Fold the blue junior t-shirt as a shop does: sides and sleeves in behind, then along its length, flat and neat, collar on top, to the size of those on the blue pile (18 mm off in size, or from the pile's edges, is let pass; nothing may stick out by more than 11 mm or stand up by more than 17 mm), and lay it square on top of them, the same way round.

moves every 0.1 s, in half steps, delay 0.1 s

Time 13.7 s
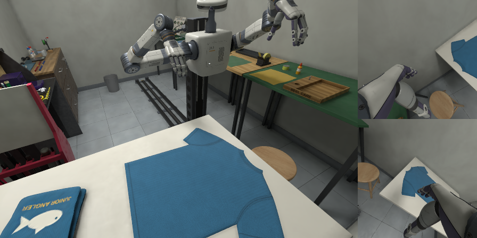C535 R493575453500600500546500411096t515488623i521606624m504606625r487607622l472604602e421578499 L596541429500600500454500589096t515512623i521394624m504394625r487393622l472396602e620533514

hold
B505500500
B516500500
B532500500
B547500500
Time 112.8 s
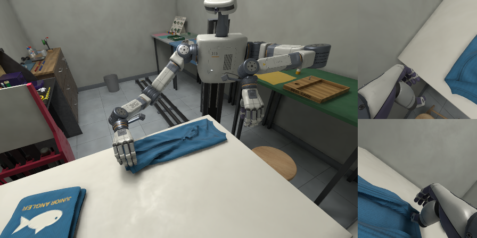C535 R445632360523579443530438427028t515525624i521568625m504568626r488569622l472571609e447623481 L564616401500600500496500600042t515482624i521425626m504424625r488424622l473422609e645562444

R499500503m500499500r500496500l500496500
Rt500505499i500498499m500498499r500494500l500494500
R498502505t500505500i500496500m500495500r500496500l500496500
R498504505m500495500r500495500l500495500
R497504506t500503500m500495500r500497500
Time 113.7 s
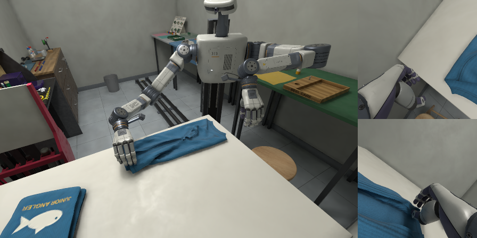C535 R444633362523579443530438427012t515533624i521561625m504559625r488559622l472561609e446624482 L564616401500600500496500600042t515482624i521425626m504424625r488424622l473422609e645562444

R497504506t500504500i500495500m500495500r500495500l500494500
Rt500504500i500495500m500495500r500495500l500494500
R499502503t500504500i500495500m500495500r500495500l500494500
Rt500504500i500495500m500495500r500495500l500495500
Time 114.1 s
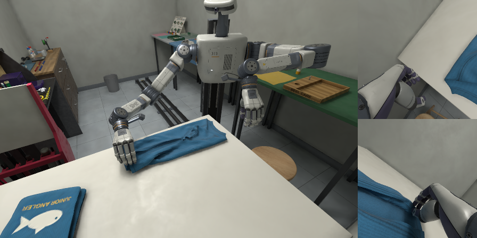C535 R444633363523579443530438427002t515538624i521556625m504553626r488553622l472553610e446624483 L564616401500600500496500600042t515482624i521425626m504424625r488424622l473422609e645562444

Rt500505500i500495500m500494500r500495500
Rt500506500i500494499
Rt500507499i500493498
Rt500508498i500495498m500497498
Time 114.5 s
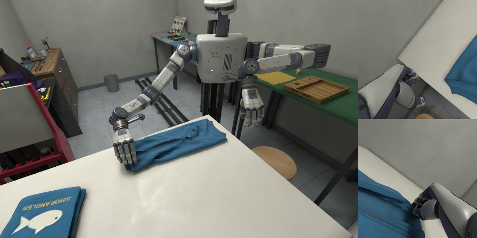C535 R444633363523579443530438427000t515538626i521553626m504549627r487547622l472549610e446624483 L564616401500600500496500600042t515482624i521425626m504424625r488424622l473422609e645562444

Rt501515495i499491497m500494497
Rt502521492i499489496m501493496
Rt502522491i499488495
Rt502521492m501493496
hold
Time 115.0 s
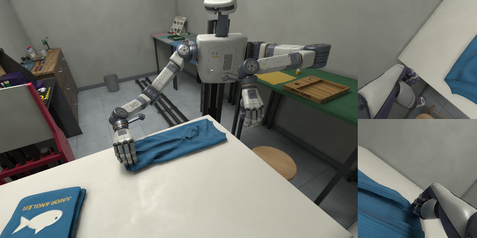C535 R444633363523579443530438427000t515540625i522551626m505549626r488547622l472549610e446624483 L564616401500600500496500600042t515482624i521425626m504424625r488424622l473422609e645562444

hold
hold
R501496497505500502500
R502490495508500502500
R504482491509500504500
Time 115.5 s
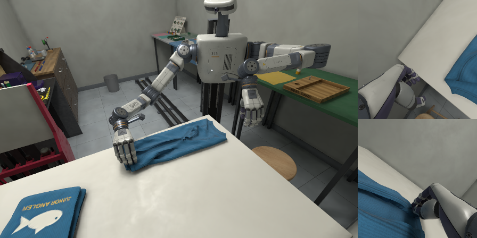C535 R444633363523579443530439427000t515541625i523551626m504549626r488547622l472549610e446624483 L564616401500600500496500600042t515482624i521425626m504424625r488424622l473422609e645562444

R506480490509500504500
R506476490509500504500
R505476488511500503500
R507476487509500504500
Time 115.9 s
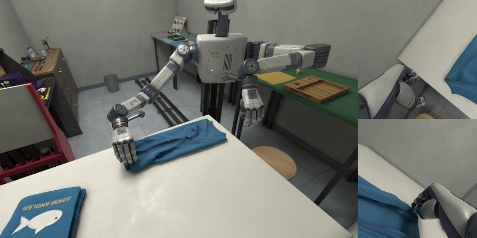C535 R445630361521583448532444423000t515541625i523551626m504549626r488547622l472549610e445620480 L564616401500600500496500600042t515482624i521425626m504424625r488424622l473422609e645562444

R508476486509500504500
R506484490506500503500
hold
R500500500
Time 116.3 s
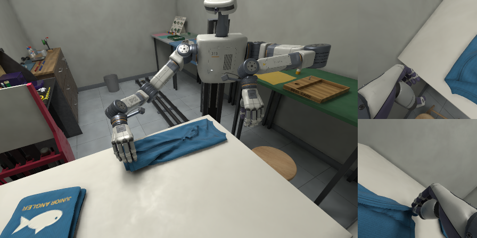C535 R446626359519586453533449420000t515541625i523551626m504549626r488547622l472549610e445616476 L564616401500600500496500600042t515482624i521425626m504424625r488424622l473422609e645562444

hold
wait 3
R503496496
R504494491503502501500
R507490484504502503500
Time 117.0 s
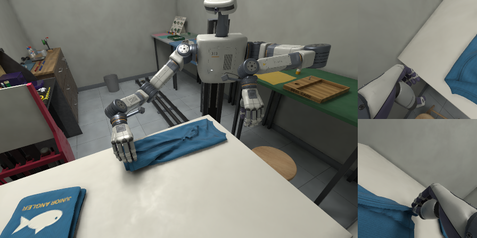C535 R446625358519587454533450420000t515541625i523551626m504549626r488547622l472549610e445615476 L564616401500600500496500600042t515482624i521425626m504424625r488424622l473422609e645562444

R508488482505504502500
R511488478505504502500
R513488474505506502500
R516490471506504503500
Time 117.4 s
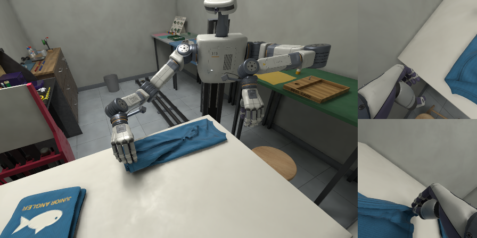C535 R448624355517588456531453417000t515541625i523551626m504549626r488547622l472549610e446613473 L564616401500600500496500600042t515482624i521425626m504424625r488424622l473422609e645562444

R517490470506506503500
R516494468506506503500
R518496467506506503500
R517500465508506502500
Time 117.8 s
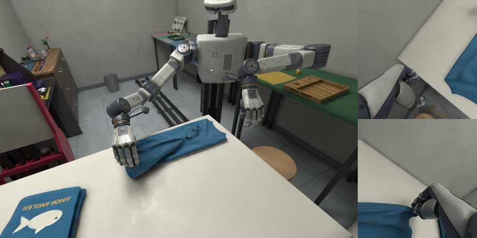C535 R451622349514590460529457414000t515541625i523551626m504549626r488547622l472549610e449609467 L564616401500600500496500600042t515482624i521425626m504424625r488424622l473422609e645562444

R518502467508506502500
R516506468508506502500
R516506471506504503500
R513506474505504502500
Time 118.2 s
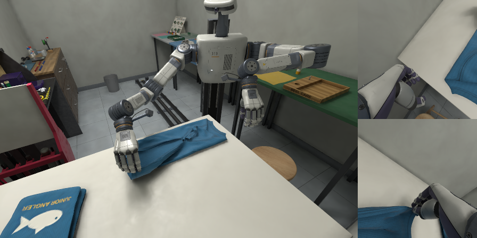C535 R454623343511593464527462411000t515542625i523551626m504549626r488547622l472549610e454604460 L564616401500600500496500600042t515482624i521425626m504424625r488424622l473422609e645562444

R512506477504504503500
R510506481504504503500
R508506486
R503504494
